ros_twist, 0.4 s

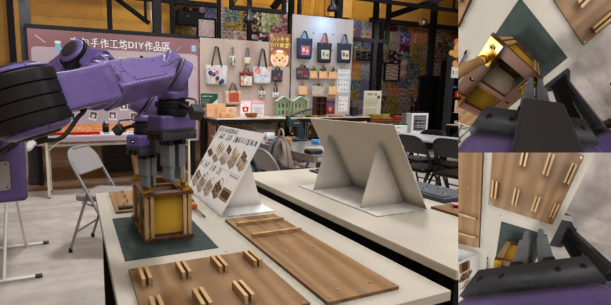R 405 -325 209, 0 0 -100, -92 -39 0, 15. L 401 -139 155, 0 0 -100, -88 -48 0, 8. Base. Camera 143 -1082 363, 46 88 -14, 89 -46 0

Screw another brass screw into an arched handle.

right_twist: {linear: {x: 0.000, y: 0.000, z: 0.000}, angular: {x: 0.00, y: 0.00, z: 0.00}}
right_gripper: {position: 0.015}
left_twist: {linear: {x: 0.000, y: -0.001, z: -0.010}, angular: {x: 0.00, y: 0.00, z: 0.00}}
left_gripper: {position: 0.000}
cmd_vel: {linear: {x: 0.000, y: 0.000}, angular: {z: 0.000}}
